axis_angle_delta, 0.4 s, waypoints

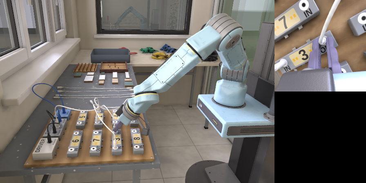R 641 233 52, 55 -20 -81, -33 -94 1, 10. Camera 641 968 500, -10 -92 -37, -99 10 2

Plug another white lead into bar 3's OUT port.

position: 0.0 0.0 -0.1; rotation: -0.30 0.95 -0.01 0.5; gripper: 2.0
